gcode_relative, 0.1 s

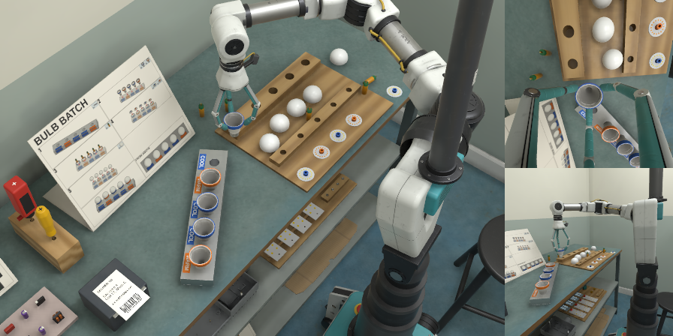R 582 -81 123, -1 0 -100, -77 64 1, 50, tips 0 -30 198, 27 16 199, -28 17 199. Base. Camera -160 900 1488, 35 -50 -79, -82 -57 0

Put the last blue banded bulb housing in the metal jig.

G91 G1 X-0.4 Y19.7 Z0.2 A0.0 B0.0 C0.0 S35.0
